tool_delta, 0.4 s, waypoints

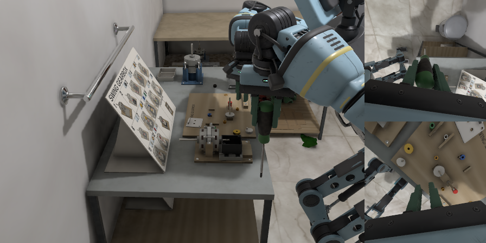R 197 612 1195, 0 100 0, -82 0 57, 17. L 169 420 704, 1 100 -1, -96 1 28, 33. Base. Camera 721, -2 51 86, 100 3 0

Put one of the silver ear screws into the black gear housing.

R405529512500499443500 L500500499500500500467 B500500500
